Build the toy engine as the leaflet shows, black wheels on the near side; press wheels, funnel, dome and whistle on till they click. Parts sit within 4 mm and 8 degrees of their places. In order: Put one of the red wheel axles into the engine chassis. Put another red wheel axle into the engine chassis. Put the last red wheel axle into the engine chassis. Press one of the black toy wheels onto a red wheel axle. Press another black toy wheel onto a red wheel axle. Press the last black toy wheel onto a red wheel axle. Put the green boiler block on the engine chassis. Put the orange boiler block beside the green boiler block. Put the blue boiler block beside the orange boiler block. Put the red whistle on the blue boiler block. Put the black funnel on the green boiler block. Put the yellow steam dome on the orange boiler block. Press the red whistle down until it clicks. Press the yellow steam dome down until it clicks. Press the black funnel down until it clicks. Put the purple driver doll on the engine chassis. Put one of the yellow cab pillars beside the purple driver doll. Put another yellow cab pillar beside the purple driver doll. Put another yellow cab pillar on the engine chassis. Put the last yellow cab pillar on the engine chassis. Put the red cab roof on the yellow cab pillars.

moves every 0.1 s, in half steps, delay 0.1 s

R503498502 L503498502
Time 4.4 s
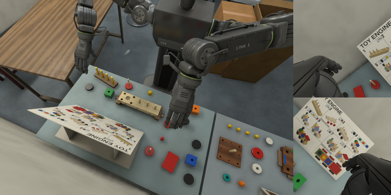C562 R440637366500600500470500405081t513490603i518589604m503590605r489590602l476588586e436582462 L526607296500600500530500595080t513510603i518411604m503410605r489410602l476412586e604566348

R500498503
R495498504
R484500506500500497500e491522509
R471504509499498494500e487540515
R462508512499496492500e482556519
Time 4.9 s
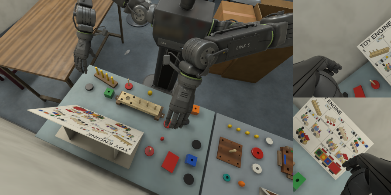C562 R439637366501600500470500404081t513490603i518589604m503590605r489590602l476588586e435583463 L526607296500600500530500595080t513510603i518411604m503410605r489410602l476412586e604566348

R457516512497492490500e480568518
R458524507496486488500e476582510
R465532497496478488500e473590496
R479538485499470487500e470592476
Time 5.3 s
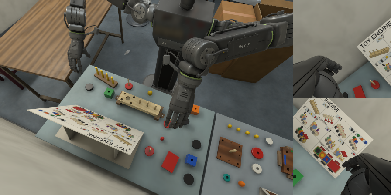C562 R431640368507600498475500403081t513490603i518589604m503590605r489590602l476588586e432594466 L526607296500600500530500595080t513510603i518411604m503410605r489410602l476412586e604566348

R494542471498460489500e470586459
R510538455496452492500e470578439
R520532443495444497500
R530520438496440502500e479548416 Le498502499
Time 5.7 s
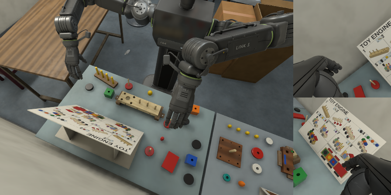C562 R429647363515599499497500400081t513490603i518589604m503590605r489590602l476588586e427610461 L526607296500600500530500595080t513510603i518411604m503410605r489410602l476412586e604566348

R533510435494440508500e480528410
R535496437494442513500e489504411 Le497500498
R532490442494444515500e493492417
R525482451493452517500e497480429 Le496498499
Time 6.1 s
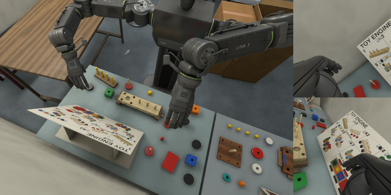C562 R434650350511599502538498407081t513490603i518589604m503590605r489590602l476588586e423616442 L526607296500600500530500595080t513510603i518411604m503410605r489410602l476412586e604566348

R517480463494460515500e502478442
R512480472495470514500e502478455
R509484484497480510500e502482472
R506490492
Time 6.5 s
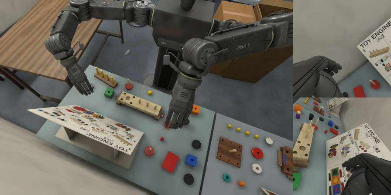C562 R437647343502600501559499419081t513490603i518589604m503590605r489590602l476588586e423612433 L526607296500600500530500595080t513510603i518411604m503410605r489410602l476412586e604565348

hold
hold
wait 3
R505496503
hold
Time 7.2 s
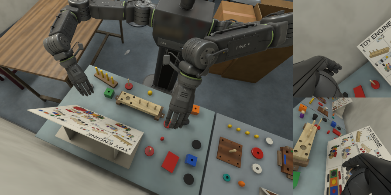C562 R437646343500600500561500421081t513490603i518589604m503590605r489590602l476588586e423611433 L526607296500600500530500595080t513510603i518411604m503410605r489410602l476412586e604565348

hold
hold
hold
Li499500500m500506500r500501500
Li498500500m500528495r500517501l501507503
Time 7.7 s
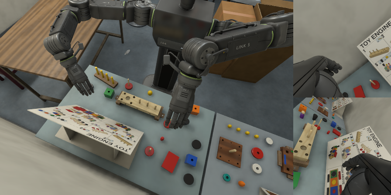C562 R437646343500600500561500421081t513490603i518589604m503590605r489590602l476588586e423611433 L526607296500600500530500595080t513510603i518411604m503411605r489410602l476412586e604565348

Li496500500m501547477r501544490l503531505
Li496500500m502544463r502554464l506551489
Lm502525466r502538456l505547465
Ll504525460
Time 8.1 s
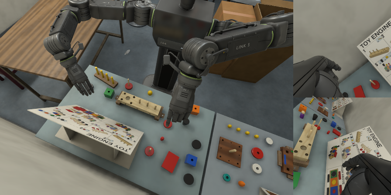C562 R437646343500600500561500421081t513490603i518589604m503590605r489590602l476588586e423611433 L526607296500600500530500595061t513510603i513412604m505462572r491466572l481463577e604565348

Lm500502493l501504474
Lm500501495r500500497l500499493
L504504501t500498501i500503501r500499496l500499497
L511526505504506508500t500492501i500509501
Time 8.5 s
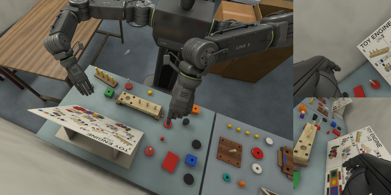C562 R437646343500600500561500421081t513490603i518589604m503590605r489590602l476588586e423611433 L526607296500600500530500595060t513511603i513412604m505464564r492467559l482467552e604565348

L519552508511512515500t500489501i500511501
R504498501 L527578510515518523500t500489501i500503500r500500499
L532592510518522527500
L534602512519524528500i500500499e577572474
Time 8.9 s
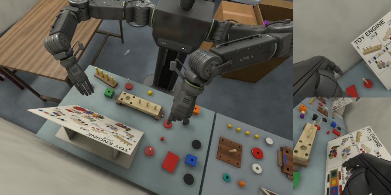C562 R437646343500600500561500421081t513490603i518589604m503590605r489590602l476588586e423611433 L530620298489599508539497592043t513498606i513421606m505464562r492466555l482467550e615573343

L534606514521524529500t500503498e573578476
L533610516521524529500i500501500e571586479
L534610514520524531500t500488500i500513500m500500499r500500499l500500499e567596481
L534612514520524531500t500499500i500501500m500499500r500501500l501500500e559604486
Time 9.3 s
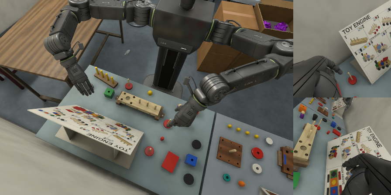C562 R437646343500600500561500421081t513490603i518589604m503590605r489590602l476588586e423611433 L534637300476595521552494585044t513500604i513422606m505464562r492466555l482467550e625584340

L534612514521524532500t500489500i500511500m500500499r500500499e553610491
L531614515521526529500t500505500i500494500m500500501r500500501l500500501e545616495
L530614514521524529500e531614498
L530610514519522528500
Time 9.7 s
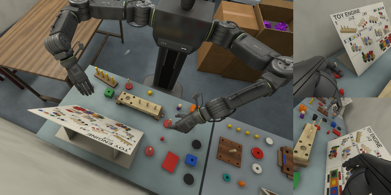C562 R437646343500600500561500421081t513490603i518589604m503590605r489590602l476588586e423611433 L539657303464585538566495575035t513493605i513428606m505464562r492466555l482467550e635603338

L527602514518520527500
L522590513514518522500
L518578513511516520500
L511562513510512514500
